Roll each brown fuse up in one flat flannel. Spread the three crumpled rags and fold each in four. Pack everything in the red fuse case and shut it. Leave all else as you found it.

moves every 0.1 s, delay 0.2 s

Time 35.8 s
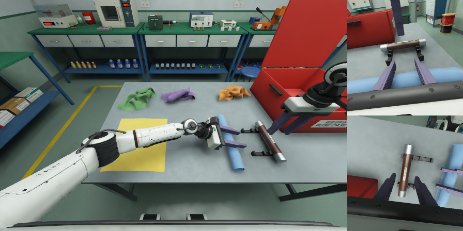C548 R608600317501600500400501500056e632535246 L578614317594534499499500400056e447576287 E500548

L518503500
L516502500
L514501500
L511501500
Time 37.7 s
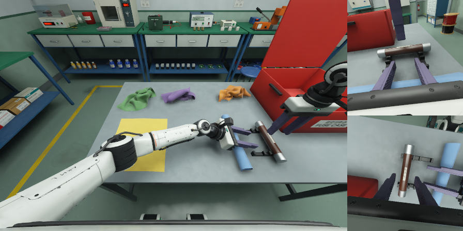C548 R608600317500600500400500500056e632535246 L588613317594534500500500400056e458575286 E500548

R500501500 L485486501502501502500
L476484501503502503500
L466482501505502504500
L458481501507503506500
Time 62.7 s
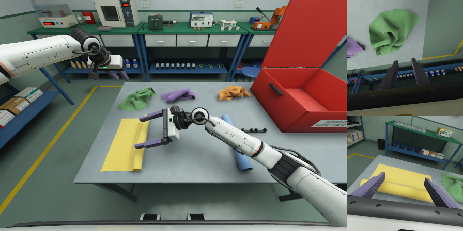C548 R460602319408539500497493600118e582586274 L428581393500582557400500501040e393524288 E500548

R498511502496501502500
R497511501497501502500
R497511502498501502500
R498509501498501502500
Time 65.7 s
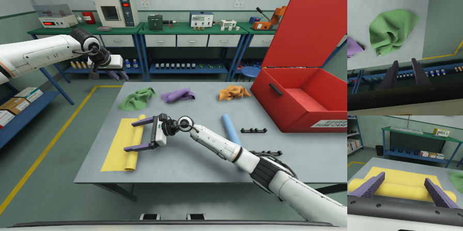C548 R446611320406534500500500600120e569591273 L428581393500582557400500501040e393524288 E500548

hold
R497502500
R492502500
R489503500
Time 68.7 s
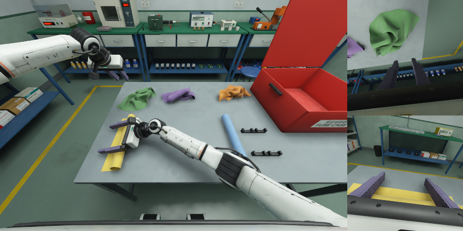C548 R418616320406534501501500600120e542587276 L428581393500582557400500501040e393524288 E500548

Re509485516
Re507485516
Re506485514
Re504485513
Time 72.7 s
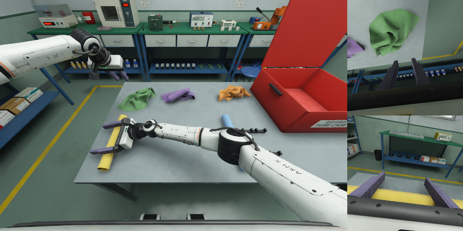C548 R409614318404529500500500600120e539573287 L428581393500582557400500501040e393524288 E500548

R490501500e489496498
R495500500
hold
hold
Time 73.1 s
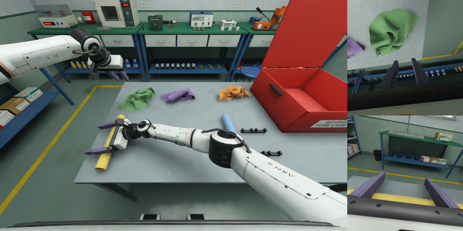C548 R405614318404529500500500600120e534572286 L428581393500582557400500501040e393524288 E500548

R501497500
R502495500
R503493500
R504492500
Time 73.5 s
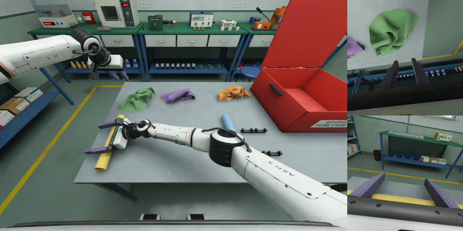C548 R405613318404529500500500600120e535571287 L428581393500582557400500501040e393524288 E500548

R504490500
R505490500500500500491
R508489502
R511486503500500499484
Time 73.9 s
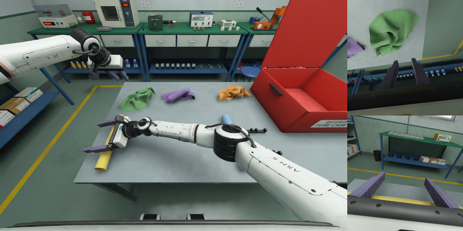C548 R407609318404530501501500600120e538569290 L428581393500582557400500501040e393524288 E500548

R515484505500500498500
R518484506500500497493
R519485508499500496500
R520486509499499496493
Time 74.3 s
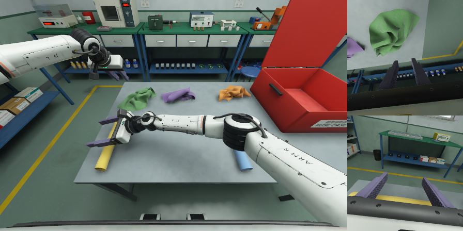C548 R414602321405532501501499600097e546560295 L428581393500582557400500501040e393524288 E500548

R520490509500499497500
R519494509500500497496
R518498510499501497500
R518500512498502498495
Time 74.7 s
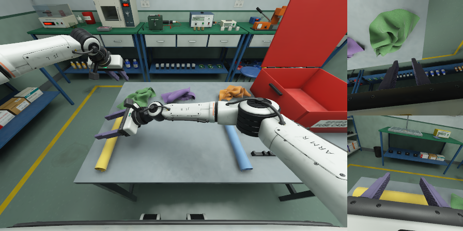C548 R422598324407537501501500600086e553552299 L428581393500582557400500501040e393524288 E500548

R518501514496503498500
R518501516494505498496
R519501518492507498500
R520501518491508498495
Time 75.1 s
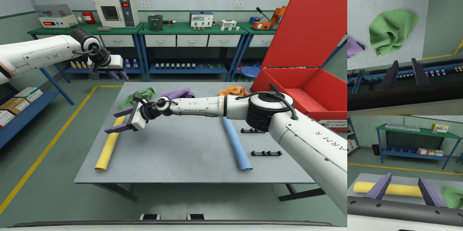C548 R430598331409540503506506600077e558548300 L428581393500582557400500501040e393524288 E500548

R520502520490509498500
R520502521489510498495
R520502523489511499500
R520502523489512499496
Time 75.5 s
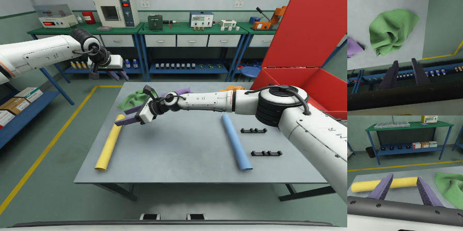C548 R439598339411544509520521596067e563544300 L428581393500582557400500501040e393524288 E500548

R520503523488513500500
R519503523487514500495
R518502523488514500500
R518502523488513501496
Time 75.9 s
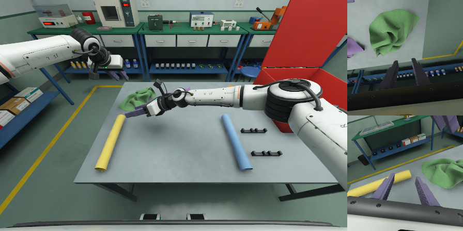C548 R448600349413547518538538584058e566540301 L428581393500582557400500501040e393524288 E500548

R518502522488513502500
R517503521489513502495
R515502519490512502500
R514502518491511502496
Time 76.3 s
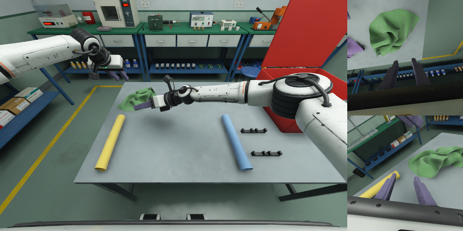C548 R456600359417549527552553567049e568538301 L428581393500582557400500501040e393524288 E500548

R513501517492510502500
R512502515493509502495
R510502512494508502500
R508501510496506501500
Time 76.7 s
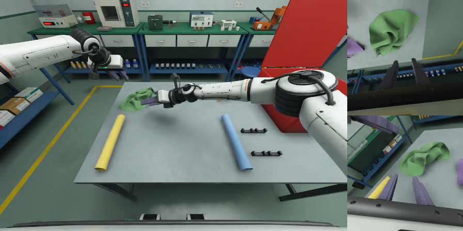C548 R462601366420550533559562551040e569536301 L428581393500582557400500501040e393524288 E500548

R505500506498503501500
hold
hold
hold
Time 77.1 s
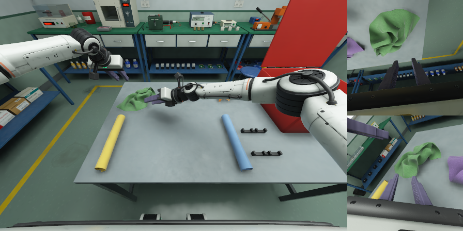C548 R464601369421550535561566545040e569536301 L428581393500582557400500501040e393524288 E500548

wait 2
L500500498 B501500500
L500500496 B504500500
L499500494 B506500500
L500501492 B508500500
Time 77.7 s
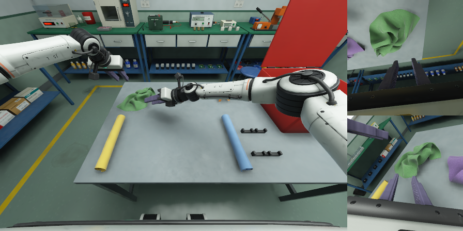C548 R464601369421550535561565545040e569536301 L428581393500582557400500501040e393524288 E500548

L500500490 B511500500
L500499488e492495493 B513500500
L499500487 B514500500
L500500486 B514500500
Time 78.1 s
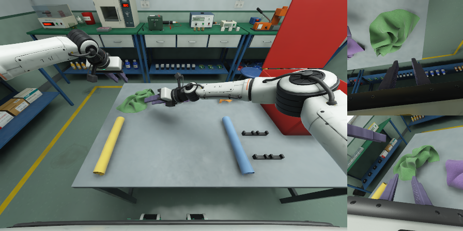C548 R464601369421550535561566545040e569536301 L428581388500582558400500501040e389523285 E500548

L500500486 B514500500
L500500486 B514500500
L500500486 B514500500
L500500487 B514500500
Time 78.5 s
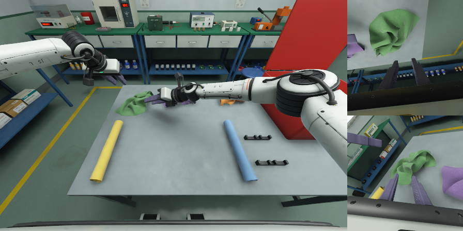C548 R464601369421550535561566545040e569536301 L428581382500582558400500501040e385522281 E500548

L500500488 B513500500
L500501490 B511500500
L500500491 B508500500
L500500493 B506500500
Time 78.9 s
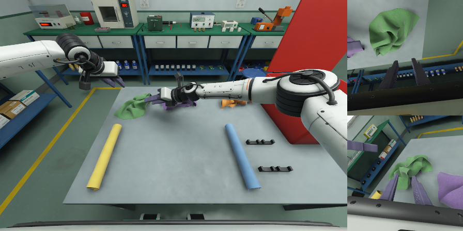C548 R464601369421550535561566545040e569536300 L428581376500582557400500501040e382522278 E500548

L500500496
L500500499 B501500500
hold
hold
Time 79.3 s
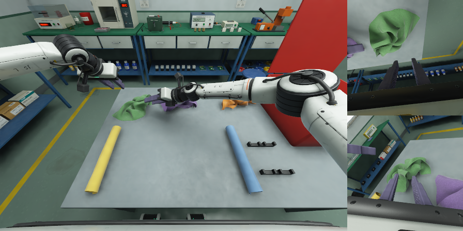C548 R464601369421550535561566545040e569536301 L428581375500582557400500501040e381522277 E500548

hold
R495503502 L500500500
R490506503
R486508504
R485508505
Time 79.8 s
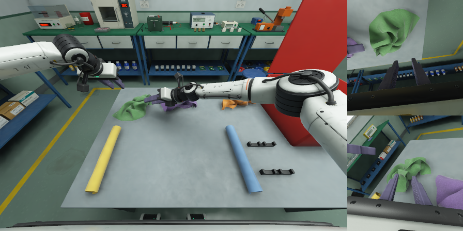C548 R463602370421550535561566545040e567538301 L428581375500582557400500501040e381522277 E500548

R485508505
R486508505
R488507504
R490506503
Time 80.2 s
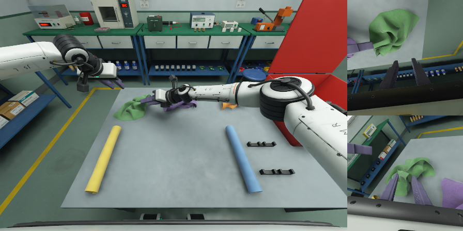C548 R456606372421550535561566545040e559542301 L428581375500582557400500501040e381522277 E500548

R495503502
hold
R500500500500501500500
R500500500
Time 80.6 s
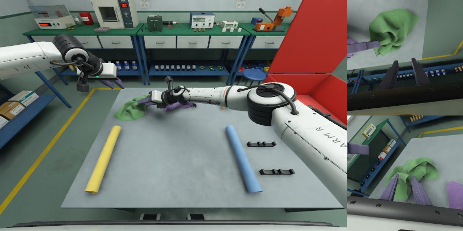C548 R453608373421550535561566545040e555544301 L428581375500582557400500501040e381522277 E500548

hold
hold
R500500500500500500460
hold
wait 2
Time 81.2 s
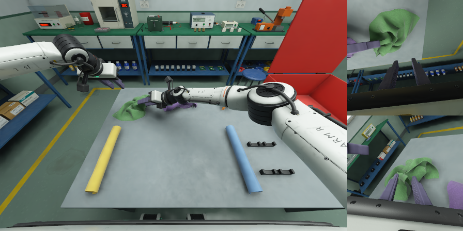C548 R453608373421550536561566544040e555544301 L428581375500582557400500501040e381522277 E500548

hold
hold
hold
hold
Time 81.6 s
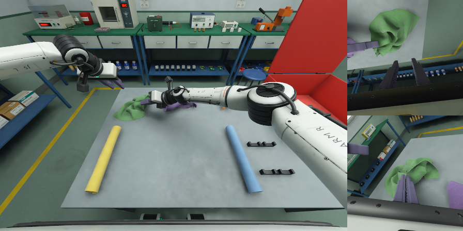C548 R453608373421550536561566544002e555544301 L428581375500582557400500501040e381522277 E500548

hold
R501496499501499499500 L497499492498497496500
R502492498502498499500 L494498484497494492500
R502489497503498499500 L492496480496493489500
R502487497503498498500 L492497477495492488500
R503487497503498498500 L491497475494491488500
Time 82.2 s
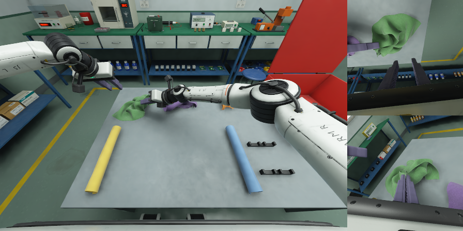C548 R453605372421550536561564547002e557541301 L425580369505584554401510493040e377523273 E500548

R503485496504498498500 L490496474493490487500
R504485495504497498500 L490496474493490487500
R504483495504497498500 L491497474492490487500
R504481495504496498500 L492498475492490487500
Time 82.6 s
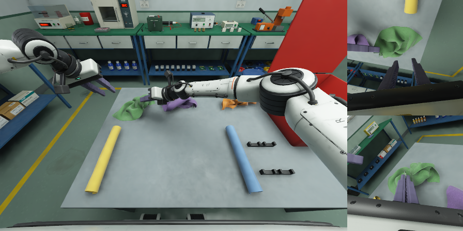C548 R455599370421550536561559553002e560534302 L421578358514587548407528477040e370524263 E500548

R505479494505495498500 L493498477492491487500
R506476493505494497500 L495498479492491487500
R506472491505494497500 L497499482492491488500
R508470490506493497500 L499500485491491488500
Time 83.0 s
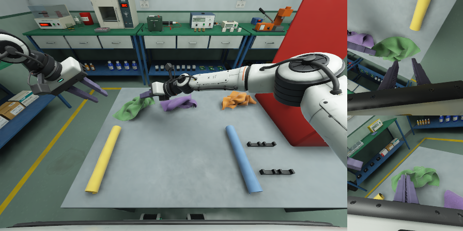C548 R457589368421550534560552561002e564526301 L418577347525588540419542460040e366526255 E500548

R508468489506492497500 L501501487491491488500
R508467489506491497500 L503502488491491489500
R509466487506490497500 L504503488491491489500
R510466487507490497500 L506503489490491488500
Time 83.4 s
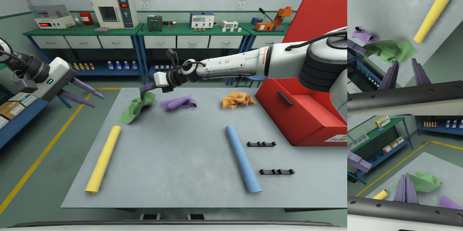C548 R461575363419551530554544572002e570515299 L418578341536587533433549443040e364527251 E500548

R510467487507490497500 L508504489490491488500
R510469487506490498500 L508505489490491488500
R510471487506490498500 L509505489489491488500
R511473486506491498500e512487492 L510505490489491489500
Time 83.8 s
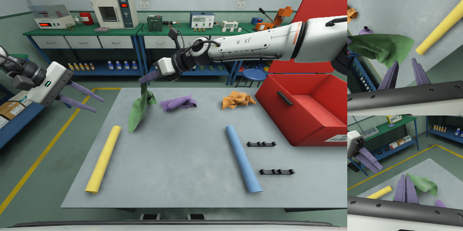C548 R465561357418552523545533583002e577508295 L421580336548584525452549428040e363529249 E500548

R511476487506492498500e512487491 L511506490489492489503
R511479486505492498500e512491492 L511506491488493489500
R512480485505492498500e513493492 L511507491488493489500
R513481483505491498500e515493491 L512507491488493490500
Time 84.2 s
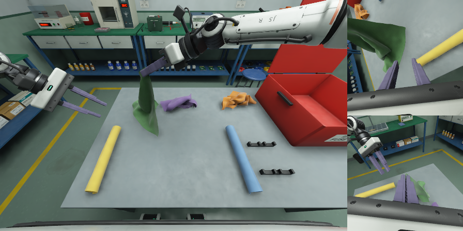C548 R470550351417553518535524591002e583503291 L426582332559579518470542414040e363530249 E500548

R515482482505491498500 L512506491488493490500
R516482482506491498500 L512506492489494491500
R516483481506491498500 L511507493489495492500
R516484481505492498500 L511506493490495492500
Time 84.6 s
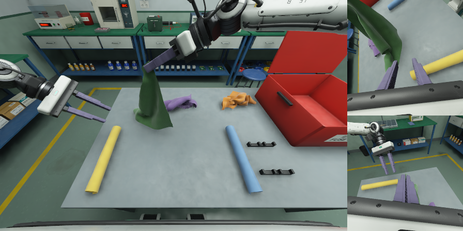C548 R477542343417554511523515596002e590500287 L431585328569572511485529405043e363532249 E500548

R516485481505492498500 L511506493490495492500
R515485481505492498500 L510506494490496493500
R515486483504492499500 L509506494491497494500e501500505
R514488484503493499500 L508505495492497494500
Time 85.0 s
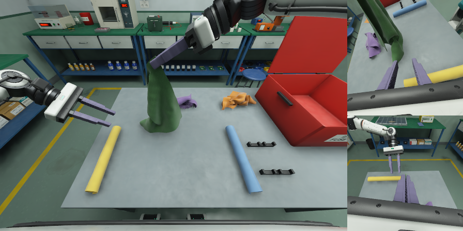C548 R484535335417556506512506599002e596498282 L436588325576565505494514401043e364534251 E500548

R512490485503494499500 L508503496492497495500
R510491488503495499500 L506504495493498496500
R508492491502496499500 L505503496495499497500
R504496494501497499500 L503501498497499498500
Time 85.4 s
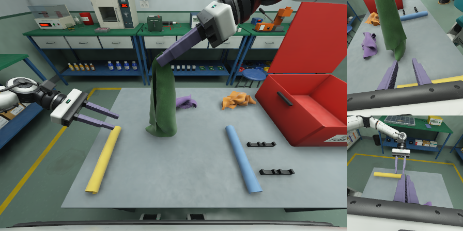C548 R489530328418557502503501600002e601498278 L439590323581559501499503400043e364534252 E500548

R501499498 L501500499
hold
hold
hold
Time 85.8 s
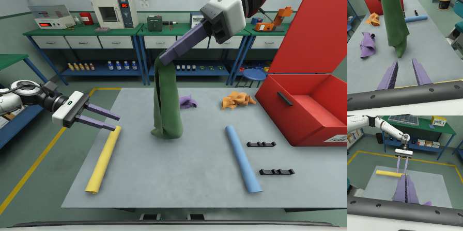C548 R490529327418558500500500600002e602498278 L440590322582557500500500400043e365535252 E500548

hold
hold
hold
hold
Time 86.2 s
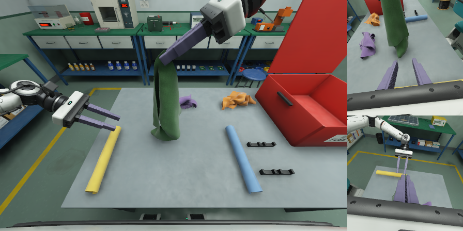C548 R490529327418558500500500600002e602498278 L440590322582557500500500400043e365535252 E500548

hold
hold
hold
hold
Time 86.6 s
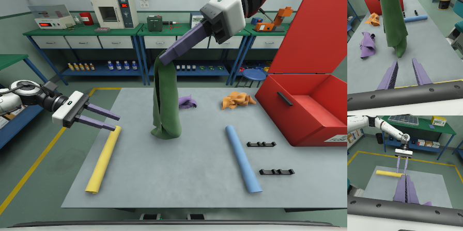C548 R490529327418558500500500600002e602498278 L440590322582557500500500400043e364535252 E500548

hold
hold
hold
hold
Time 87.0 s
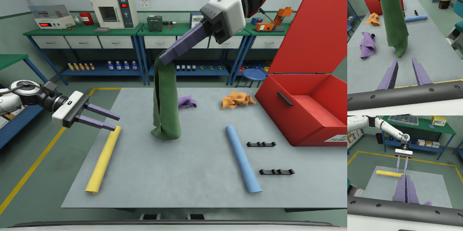C548 R490529327418558500500500600002e602498278 L440590322582557500500500400043e364535252 E500548

hold
hold
hold
hold
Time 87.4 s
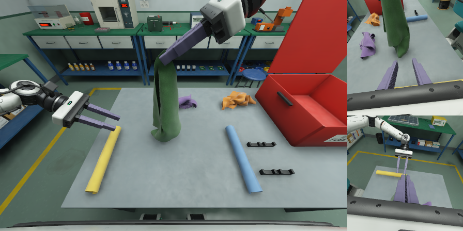C548 R490529327418558500500500600002e602498278 L440590322582557500500500400043e364535252 E500548

hold
hold
hold
hold
